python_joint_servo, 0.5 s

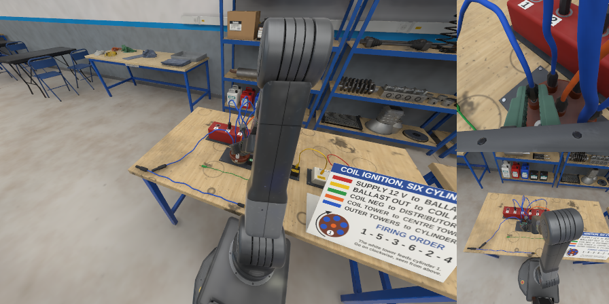R joints -16 29 108 95 26 -118, 482 225 108, 49 59 -64, 76 -65 -1, 13. Torso joints 453. Base. Head 22 44. Camera -93 31 658, 67 26 -70, 37 -93 0
arm.servo_j([-0.275, 0.506, 1.891, 1.656, 0.451, -2.068])
arm.gripper.move(0.013)
torso.move(0.453)
base.move(0.000, 0.000, 0.000)
head.move(0.377, 0.772)

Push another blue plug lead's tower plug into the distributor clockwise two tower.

arm.servo_j([-0.263, 0.535, 1.898, 1.728, 0.462, -2.161])
arm.gripper.move(0.000)
